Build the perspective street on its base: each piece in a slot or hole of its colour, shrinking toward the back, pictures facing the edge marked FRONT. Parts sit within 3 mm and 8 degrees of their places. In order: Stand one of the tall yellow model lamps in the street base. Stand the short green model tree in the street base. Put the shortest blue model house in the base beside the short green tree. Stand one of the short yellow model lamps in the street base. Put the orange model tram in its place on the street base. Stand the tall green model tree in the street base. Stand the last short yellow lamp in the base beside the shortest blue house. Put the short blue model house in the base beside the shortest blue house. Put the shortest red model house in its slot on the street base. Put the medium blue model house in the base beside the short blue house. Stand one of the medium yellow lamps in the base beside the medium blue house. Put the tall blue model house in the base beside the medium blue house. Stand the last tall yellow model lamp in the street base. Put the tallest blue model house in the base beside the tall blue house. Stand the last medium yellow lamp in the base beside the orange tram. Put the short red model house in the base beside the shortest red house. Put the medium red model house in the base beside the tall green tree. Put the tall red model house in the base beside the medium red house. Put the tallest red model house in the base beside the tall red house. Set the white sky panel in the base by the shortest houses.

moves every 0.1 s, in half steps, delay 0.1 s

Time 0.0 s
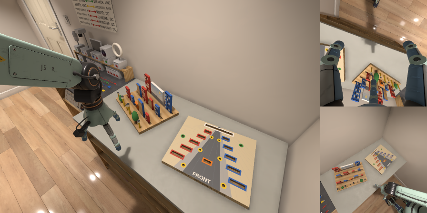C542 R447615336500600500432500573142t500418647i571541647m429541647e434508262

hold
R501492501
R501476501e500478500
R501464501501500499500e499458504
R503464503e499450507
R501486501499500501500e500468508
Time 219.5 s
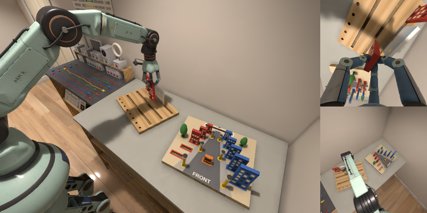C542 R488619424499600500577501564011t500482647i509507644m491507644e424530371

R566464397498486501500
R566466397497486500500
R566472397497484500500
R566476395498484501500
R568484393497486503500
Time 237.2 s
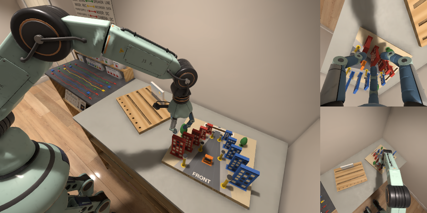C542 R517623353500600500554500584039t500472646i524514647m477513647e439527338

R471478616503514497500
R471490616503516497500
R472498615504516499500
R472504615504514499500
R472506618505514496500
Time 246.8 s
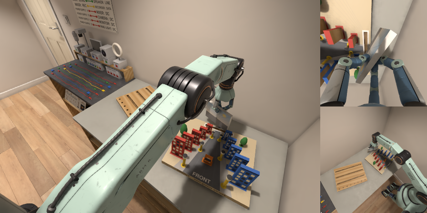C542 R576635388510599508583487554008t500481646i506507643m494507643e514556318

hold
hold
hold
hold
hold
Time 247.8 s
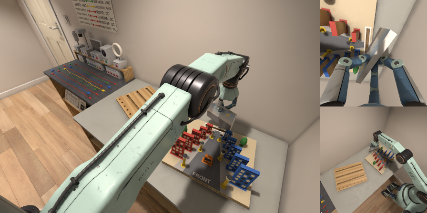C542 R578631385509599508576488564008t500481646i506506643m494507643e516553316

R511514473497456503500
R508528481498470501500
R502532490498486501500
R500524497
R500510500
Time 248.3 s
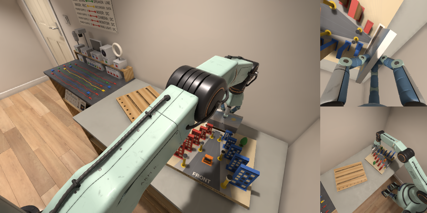C542 R580635379504600508550491586008t500481646i506507643m494507643e519553313

R499504498500500500500
hold
hold
hold
hold
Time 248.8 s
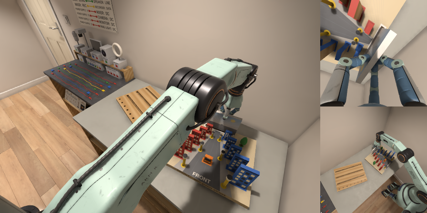C542 R580637378504600507550492586008t500481646i506507643m494507643e519554313

R500500503
R498502507499498498500
R496506508
R495506507500498497500
R497508505
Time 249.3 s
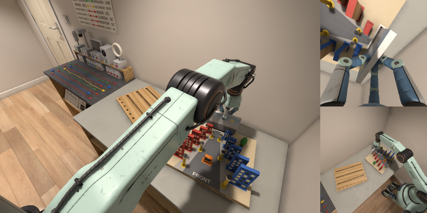C542 R580638380505600507549492587008t500481646i506507643m494507643e519555314

R500508503
R500510500
R497506500
R496504501
R500504500503500503500
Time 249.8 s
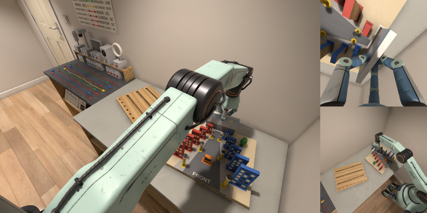C542 R579640380505600507549491587008t500481646i506507643m494507643e518556315

R504504499504500505500
R506504498
R504506499
R503506503
R504504505
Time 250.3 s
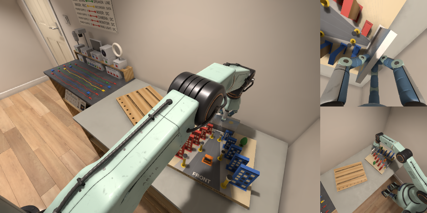C542 R580641380503600509549491587008t500481646i506507643m494507643e519557314

R503504503
R503504503
R501502504
R501502504
hold
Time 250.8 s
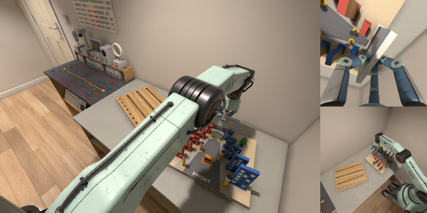C542 R580643381503600509549491587009t500481646i506507643m494507643e520560315

hold
Rt500513494
Rt500506498i497496498m503497498
Rt500499500i501500500m499500500
Rt500498500i502501500m498501500
Rt500496500i504502500m496502500
Rt500491499i512506501m488506501
Ri514506502m486506502
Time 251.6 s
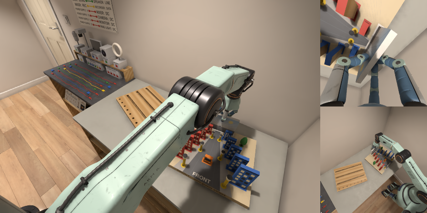C542 R581643382503600509549491587016t500477647i509509644m490509643e520561315

Rt500497500m489504503
Ri506502502
Ri503500501m497500501
Ri502500501m498500500
R500488500
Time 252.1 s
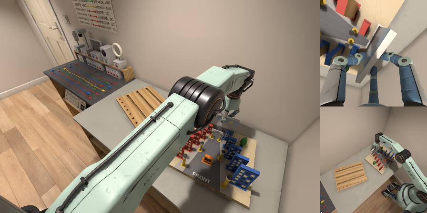C542 R581643382503600509549491587037t500472647i522514646m478513646e520561315

R500472500
R485448497498500501500
R462426492
R431418489498500501500
R404430483497500503500
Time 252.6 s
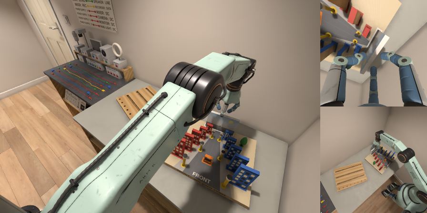C542 R575630381503600508549491587038t500472647i523514647m476513646e517551314

R384448478
R379464478496500501500
R373476477494500502500
R373484477
R374490479495500504500
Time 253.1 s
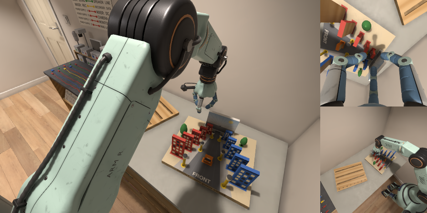C542 R543619375502600505549494587038t500472647i523514647m476513646e499522307

R373492477
R373494477494500502500
R370496477
R375500480495500504500
R383502480495500504500
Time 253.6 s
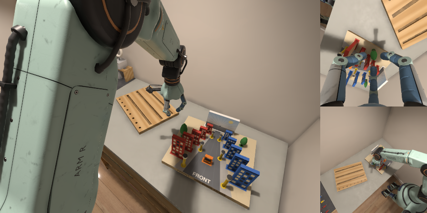C542 R511617369502600503549497587038t500472647i523514647m476513646e481508300

R406508483
R437512489
R469510497
R490504500498500501500
hold
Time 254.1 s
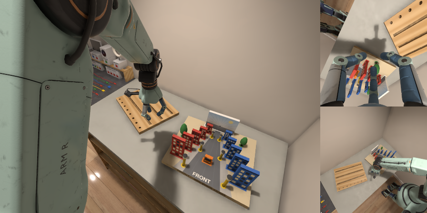C542 R489619365500600501549499587038t500472647i523514647m476513646e473504297

hold
hold
hold
hold
hold
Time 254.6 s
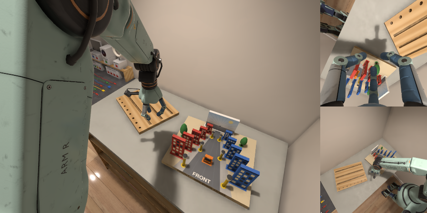C542 R489619365500600500549500587038t500472647i523514647m476513646e473504298

hold
hold
hold
hold
hold
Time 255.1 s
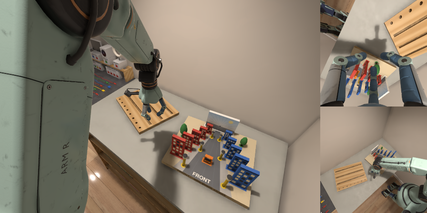C542 R489619365500600500549500587038t500472647i523514647m476513646e473504298

done
